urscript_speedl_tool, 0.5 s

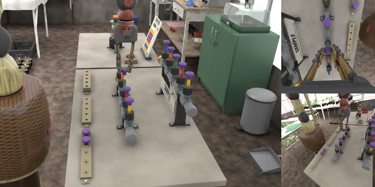R -48 494 1185, -1 100 0, -99 -1 -16, 30. Camera 697, 2 46 89, 100 -4 0

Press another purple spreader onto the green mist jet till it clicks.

speedl(in_tool([-0.003, 0.000, 0.030, 0.00, 0.00, 0.00]), a=5)
rq_move(215)
